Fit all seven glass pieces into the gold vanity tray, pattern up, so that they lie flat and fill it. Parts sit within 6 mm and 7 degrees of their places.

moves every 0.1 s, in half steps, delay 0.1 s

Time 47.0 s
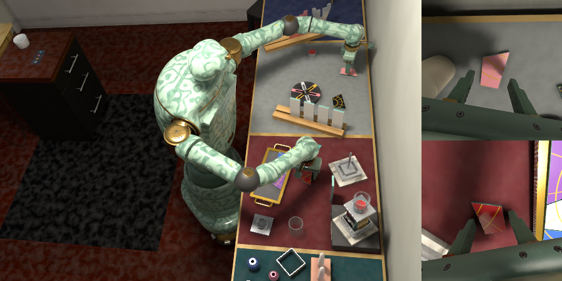C555 R536912474500600500405500531058e478838434 L604902617500600500463500407059e533837629

hold
R498498499500500500478
hold
R500500500
hold
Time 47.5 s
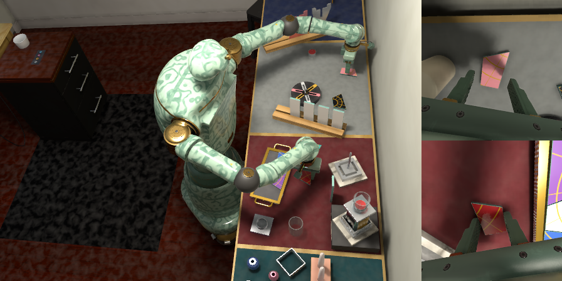C555 R536912474500600500405500531042e478838434 L604902617500600500463500407059e533837629

hold
R500500500502500499493
R500500500502500499504
R498500501500500500500
hold
hold
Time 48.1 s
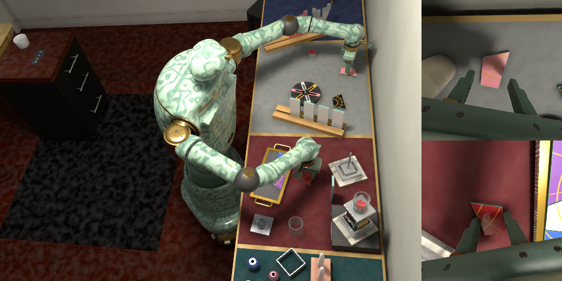C555 R536912474500600500405500531042e478838434 L604902617500600500463500407059e533837629

hold
R498478499
R495454497500506500500
R488442495500530500500e489478482
R481444491500556500500
R478456488500570500500
